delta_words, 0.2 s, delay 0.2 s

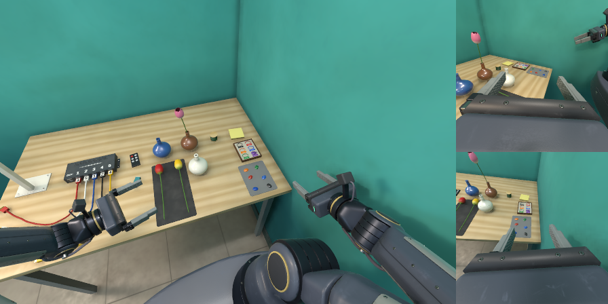R 244 506 324, -23 47 85, 92 -18 35, 72. L -258 555 295, 79 9 61, 61 0 -79, 110. Camera 775, 0 76 65, 100 0 0

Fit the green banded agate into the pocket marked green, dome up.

R left 38 down 19 away 79 tipnear 15 cw 6 tipright 6 close 25 L right 0 tipaway 0
